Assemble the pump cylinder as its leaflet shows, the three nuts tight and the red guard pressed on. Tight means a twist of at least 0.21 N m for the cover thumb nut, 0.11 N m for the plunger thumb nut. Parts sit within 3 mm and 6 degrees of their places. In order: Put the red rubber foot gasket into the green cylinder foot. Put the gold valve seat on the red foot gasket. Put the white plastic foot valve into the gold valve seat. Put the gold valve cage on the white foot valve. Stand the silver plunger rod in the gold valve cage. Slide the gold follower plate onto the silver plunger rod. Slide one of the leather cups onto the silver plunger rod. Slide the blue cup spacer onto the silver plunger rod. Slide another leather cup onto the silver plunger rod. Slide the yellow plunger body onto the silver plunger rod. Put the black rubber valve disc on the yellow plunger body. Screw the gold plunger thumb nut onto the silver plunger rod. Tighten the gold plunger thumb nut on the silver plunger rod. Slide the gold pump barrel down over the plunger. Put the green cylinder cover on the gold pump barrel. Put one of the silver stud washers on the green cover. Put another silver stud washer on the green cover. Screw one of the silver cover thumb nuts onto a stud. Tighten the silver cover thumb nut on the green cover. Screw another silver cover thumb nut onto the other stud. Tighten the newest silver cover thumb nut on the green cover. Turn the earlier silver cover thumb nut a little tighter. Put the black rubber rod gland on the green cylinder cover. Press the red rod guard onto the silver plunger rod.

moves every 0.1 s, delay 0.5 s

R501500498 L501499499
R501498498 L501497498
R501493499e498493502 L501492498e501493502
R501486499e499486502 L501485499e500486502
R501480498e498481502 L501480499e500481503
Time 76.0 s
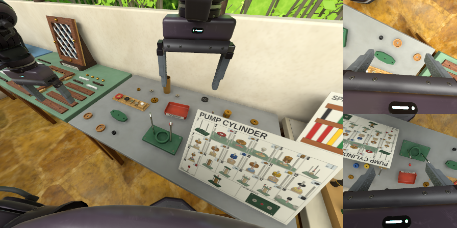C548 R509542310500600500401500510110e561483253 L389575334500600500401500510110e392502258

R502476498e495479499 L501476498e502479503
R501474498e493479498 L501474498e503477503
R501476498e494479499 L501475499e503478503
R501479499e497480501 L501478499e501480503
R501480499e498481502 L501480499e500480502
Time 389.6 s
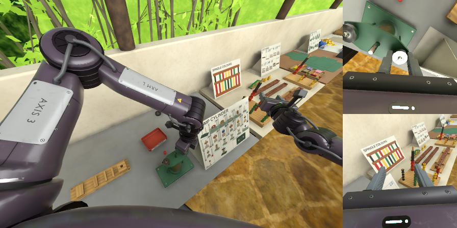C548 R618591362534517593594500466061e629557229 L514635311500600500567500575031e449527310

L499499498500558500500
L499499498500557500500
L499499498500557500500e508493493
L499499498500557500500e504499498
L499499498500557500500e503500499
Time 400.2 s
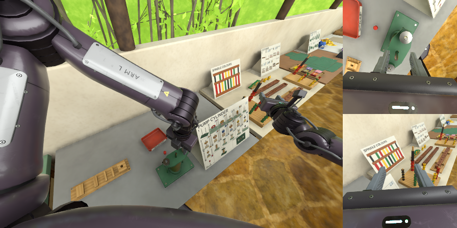C548 R618591362534517593594500466061e629557229 L506623306500600501584500446043e444510301

L483503489500464501500e488506502
L488508492499464501500e495508504
L493513496500465500500e498512507
L496515498500470500500
L498514499500475500500
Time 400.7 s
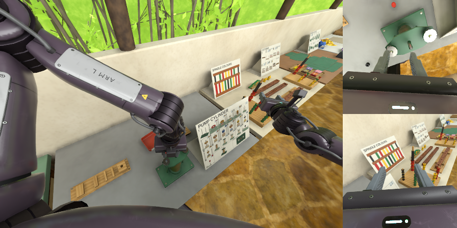C548 R618591362534517593594500466061e629557229 L496623300501600500599499513043e432514303

L499512499500482500500
L499511498500489500500
L499510498500495500500
L499510499500499500477
L499506499
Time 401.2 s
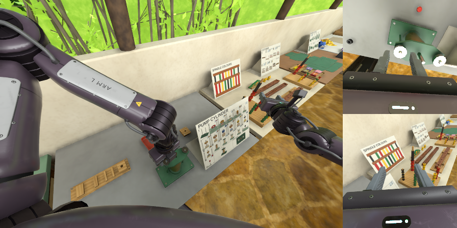C548 R619591362534517593594500466061e629557229 L492629297500600500572500570043e429520306

L499502499
hold
hold
hold
L498499498500503500500
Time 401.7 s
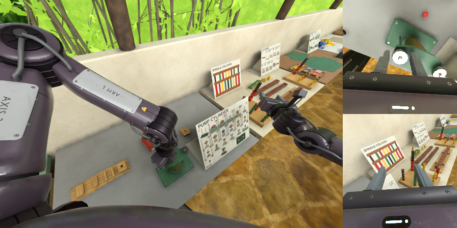C548 R619591362534517593594500466061e629557229 L492635297500600500560501580043e430525309

L498499498500519500500e503494498
L498499498500537500500
L498499498500544500500
L499500498500545500500e506489497
L498500498500546500500
L498500498500546500500
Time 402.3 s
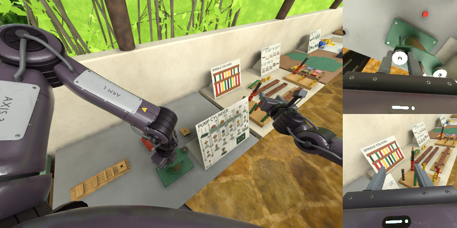C548 R618591362534517593594500466061e629557229 L492635297500600500561500579031e431525309

L498500498500546500500e508489495
L498500498500544500500
L498500498500528500500
L498499499
hold
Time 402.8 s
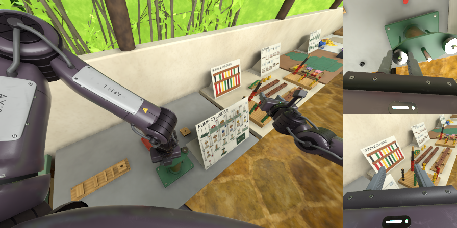C548 R618591362534517593594500466061e629557229 L492636297500600500599500514030e433520307

L498499500500501500500
hold
L498499500501503500500
L498499500501515500500
L498499499500527500500
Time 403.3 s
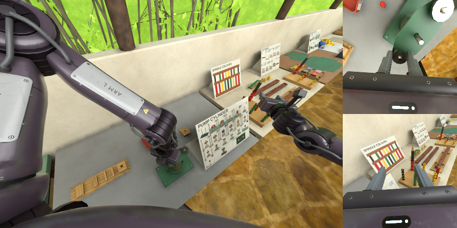C548 R618591362534517593594500466061e629557229 L492636297500600500591500458031e436517305

L498499499500534500500
L498499499500536500500e508492495
L498500499500536500500
L499500499500533500515
L499499500500520500509
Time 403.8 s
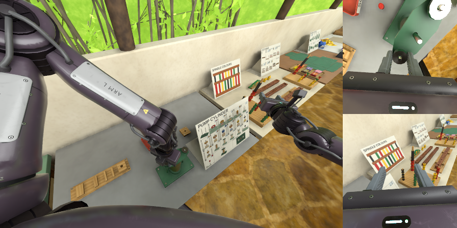C548 R618591362534517593594500466061e629557229 L492636297500600500586500449031e436516305

L500499499500508500500
L499499499
hold
hold
L499500499
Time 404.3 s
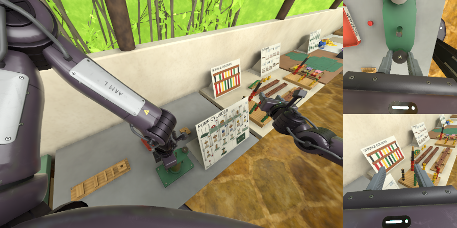C548 R618591362534517593594500466061e629557229 L492636297500600500540500408031e439513303

hold
hold
L499492499
L499485499
L497480501501499499500
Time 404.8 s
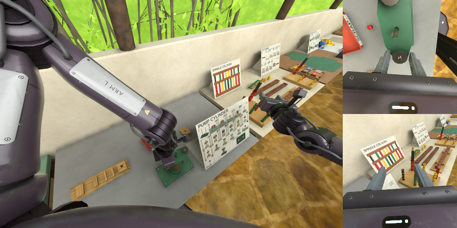C548 R619591362534517593594500466061e629557229 L492636297500600500533500406040e439512302

L495479504501498499496e486487489
L488482515501496498500e478490489
L480487525501494496500e463502494
L472497532502490494506e449521502
L465508535503486494500e442537504
L464520533505483493500e440547501
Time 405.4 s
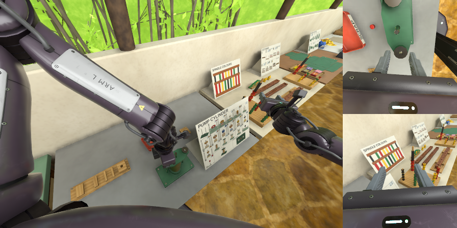C548 R618591362534517593594500466061e629557229 L491629298500600501534500406040e436509300

L466528528507481491500e445555495
L469533524508478491500e448557488
L471536521510475491500e455558481
L474538518512474491500e463556477
L476537515513474492500e472547475
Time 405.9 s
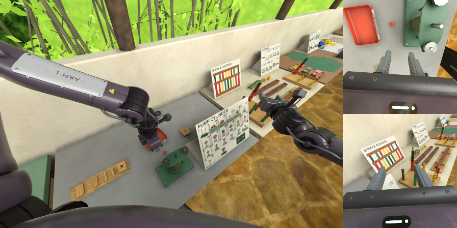C548 R618591362534517593594500466061e629557229 L478627314510599505552500414036e412515297

L480532512512475493500e482534481
L485525509511479495500e489526487
L490517507509485497500e496516494
L495511504506490498500
L499505502503495498500
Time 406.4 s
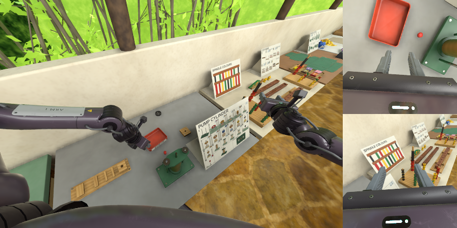C548 R619591362534517593594500466061e629557229 L462648326519594529584500446036e386547289

hold
hold
hold
hold
hold
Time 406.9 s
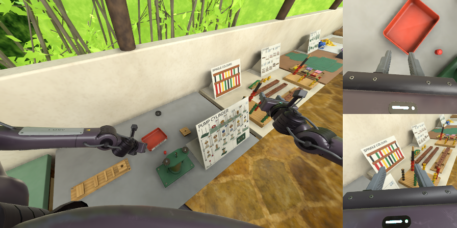C548 R619591362534517593594500466061e629557229 L455659331513587548596500474036e380559282

L501500499
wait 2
L500499499
hold
B500499501
B498495507
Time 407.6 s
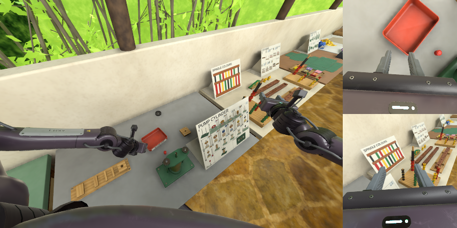C548 R619591362534517593594500466061e629557229 L456659331513587548596500474036e380559282

B493488519
B488479534
B485471546
B482464556
B479459563
B478456569
B478455572
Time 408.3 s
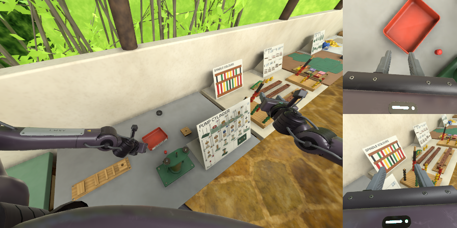C548 R619591362534517592594500466061e630557228 L456659330514587548596499474036e381559282

B478455571
B478457568
B480460563
B483465554
B486473543
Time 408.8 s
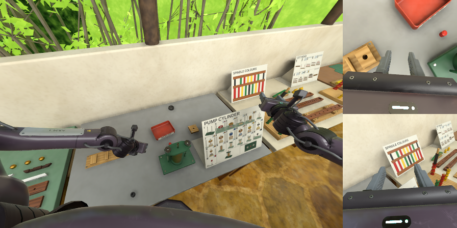C548 R619591362534517593594500466061e629557229 L456659331513587548596500474036e381559283

B489481531
B494489518
hold
hold
hold
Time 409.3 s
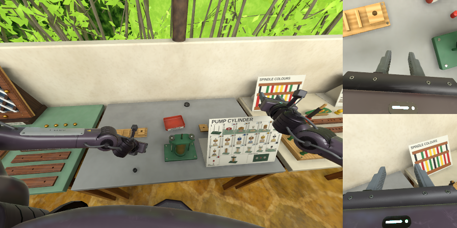C547 R619591363534517593594500466061e629557230 L456659331513587548596500474036e380559284

hold
hold
hold
hold
hold
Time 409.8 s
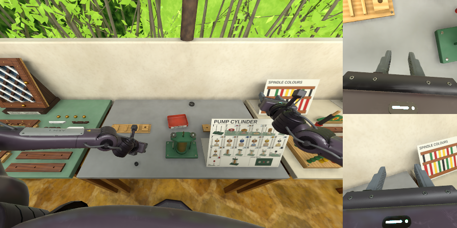C548 R619591363534517593594500466061e629557230 L456659331513587548596500474036e380559283

hold
L496502493e496504494
L493505485e492508486
L489509476
L485511469
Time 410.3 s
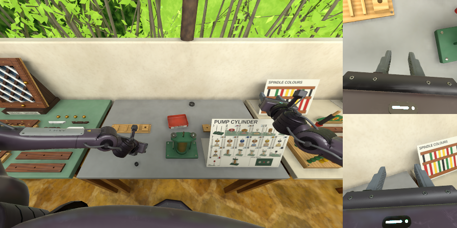C548 R619591362534517593594500466061e629557229 L456659331513587548596500474036e380559283

L483513466e485507467
L484514466e487508466
L487510474
L491506484
L496503492
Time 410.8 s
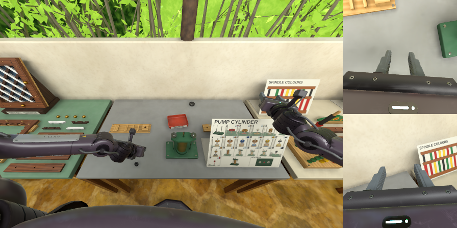C548 R619591362534517593594500466061e629557229 L453661325513587548596500474036e377561277

L499501497
hold
hold
hold
hold
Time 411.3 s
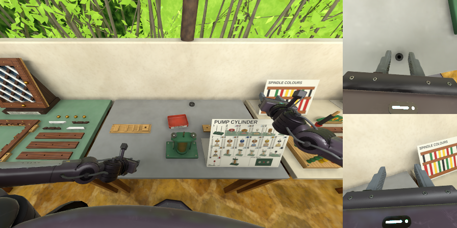C548 R619591363534517593594500466061e629557230 L446668310513587548596500474036e371564263

hold
L499500499
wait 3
L501505501
L502511504
L502516505
L501517504
L500516501
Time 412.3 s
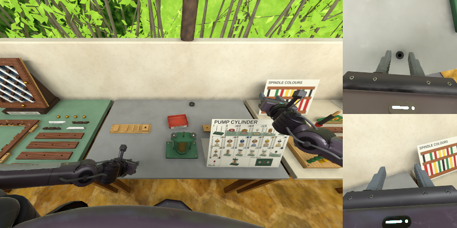C548 R619591362534517593594500466061e629557229 L446668309513587548596500474036e371564262

L500512499
L500506498
hold
hold
L499500499500500501475
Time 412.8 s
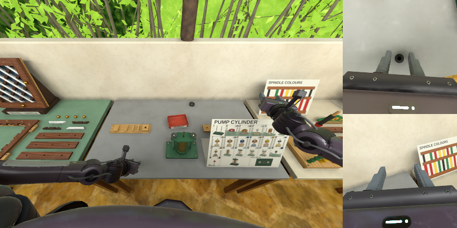C548 R619591362534517593594500466061e629557229 L446675312513587548596500474036e373567267

hold
hold
hold
hold
hold
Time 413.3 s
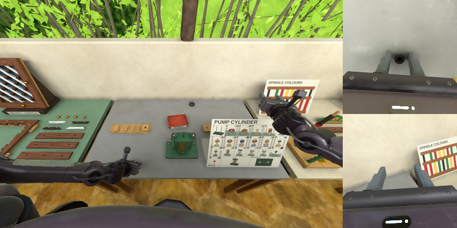C548 R619591362534517593594500466061e629557229 L447678312513587548596500474036e375569269

L500498500
L500493500
L502489500
L509487502
L519485505
L531482507
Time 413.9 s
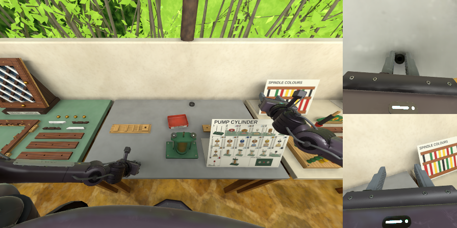C548 R619591362534517593594500466061e629557229 L447678312513587548596500474021e375569270

L540479508
L545477507
L546474504
L545471501
L543469499e550519543
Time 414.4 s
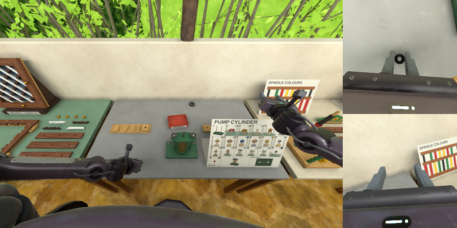C548 R619591362534517593594500466061e629557230 L451672313513587548596500474021e375568271

L541467499500499500500e560506547
L539465498e565484548
L534466498e564458543
L529468499e555442533
L527467503e545441520
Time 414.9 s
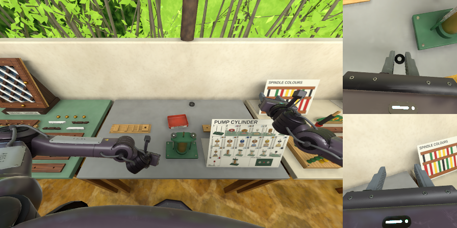C548 R619591362534517592594500466061e629557229 L476658316513587548596500473021e390577290

L529463509e537442508
L528465514e528448501
L525470518e520456496
L519478518e514465494
L513486515e510475494
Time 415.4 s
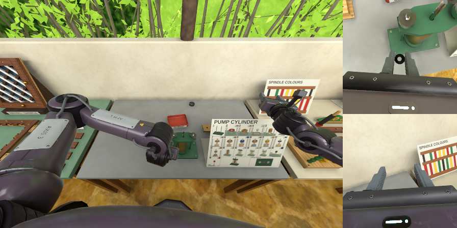C548 R619591362534517592594500466061e629557229 L496639316513586549597500474021e423562312

L507492509e506484496
hold
L499499499
hold
hold
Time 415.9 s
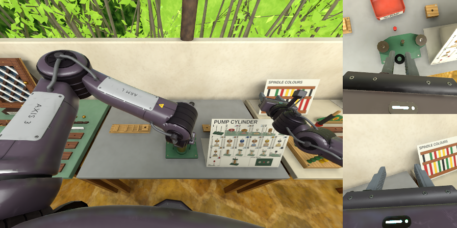C548 R618591362534517592594500466061e629557229 L511623325512587548597501474021e438536313

L500500505e502495498
L501500512
L501501513
L500504511
L500506506
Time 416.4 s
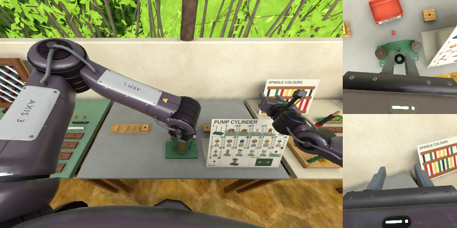C548 R618591362534517593594500466061e629557229 L513621327513587548597500474021e439531312

L499508501
L499513499
L499517499
L499518499
L499517499
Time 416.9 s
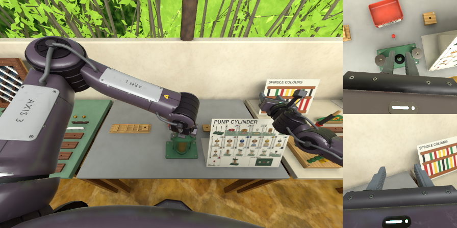C548 R618591362534517593594500466061e629557229 L514622333513587548597500474021e439531312

L499514499
L499508499500500500515
L499504498500501500508
hold
hold
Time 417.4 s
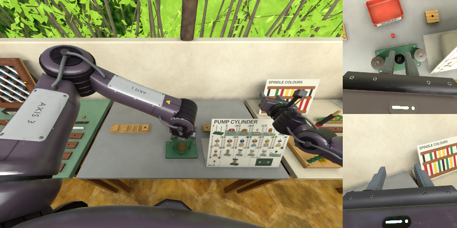C548 R618591362534517593594500466061e629557229 L514630334513587548597500474021e441535313

hold
hold
hold
hold
hold
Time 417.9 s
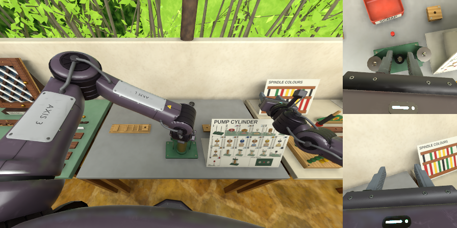C548 R618591362534517593594500466061e629557229 L514634334513587548596501473036e442538314

hold
L498499499
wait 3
L498493495
L496487490
L495482487501501500500e498487497
L496479488500503500500
L498477500500507500500
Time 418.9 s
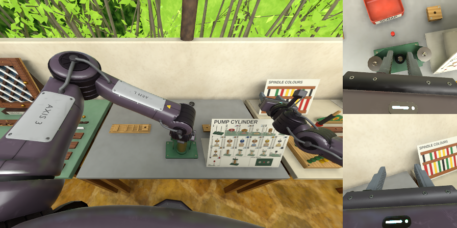C548 R618591362534517593594500466061e629557229 L514634334513587548596500473029e441538314

L500477514500511500500
L499481530500515500500
L497488541500519500503
L494501546500522500500
L491514545500523499500e477513498
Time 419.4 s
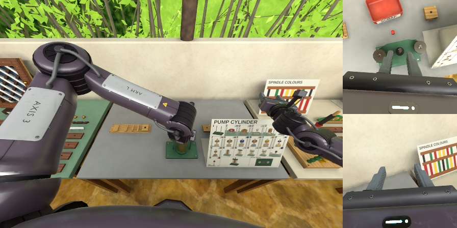C548 R618591362534517593594500466061e629557229 L513626329515587548595501470029e439533312

L489526540500524499500
L490535533500525500500
L492544524500526500500
L494549515500526499500
L497553506501527499500
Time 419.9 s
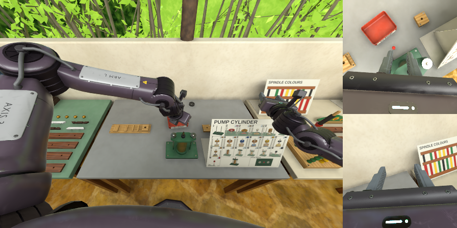C548 R618591362534517593594500466061e629557229 L512621349530587540580501440029e424533310

L502553498501527500500
L506548491500525500500e523535507
L509540487500522500500
L507528487500516500500
L505516490501511500500e512518501
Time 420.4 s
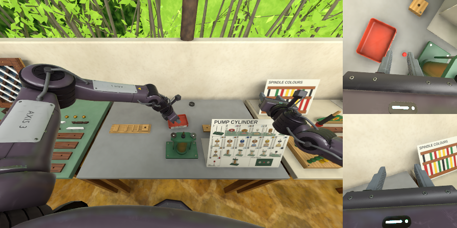C548 R619591362534517593594500466061e629557228 L508644364545587521542500409032e421544311

L502508494
L500502497500501499500
hold
hold
hold
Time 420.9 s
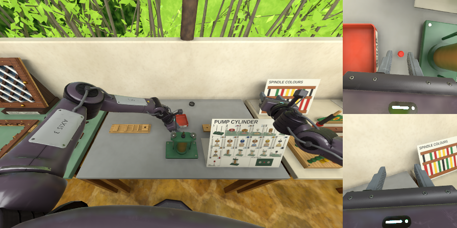C548 R619590362534517593594500466061e629557228 L512665360550587501502500400032e431559314

hold
L502505500
L505511500
L506515499
L504517499
L501515499
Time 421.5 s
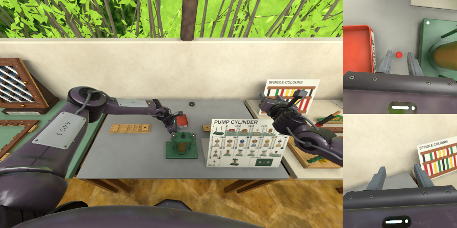C548 R619591362534517593594500466061e629557228 L512667359550586500500500400032e432562314

L498512499
L498506499
L499501499
hold
hold
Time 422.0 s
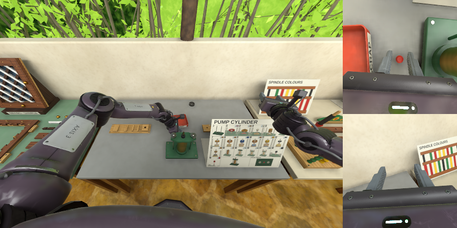C548 R619591362534517592594500466061e629557228 L515674359550586500499500400032e436567314

L499499499500500500477
hold
hold
hold
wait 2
L499498499
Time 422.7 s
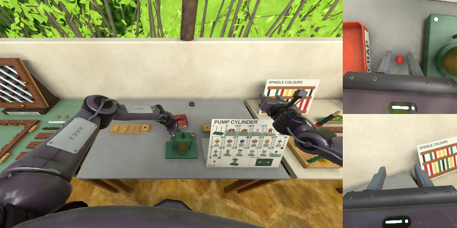C548 R619591362534517593594500466061e629557228 L515677359550586500500500400032e438570313

L499493499
L498487500500499500500
L495480505500496500500
L492474509500492500500
L488465511500488500500
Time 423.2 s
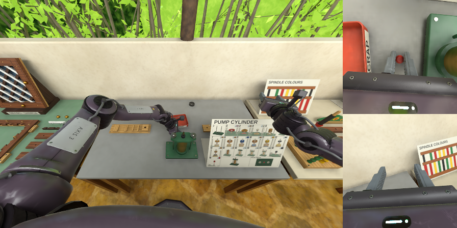C548 R619591362534517593594500466061e629557228 L515677359550587500500500400017e438570313

L486458509500486500500
L486453505500484500500
L487452498499483500500
L489452491499482500500
L492454485500481500500
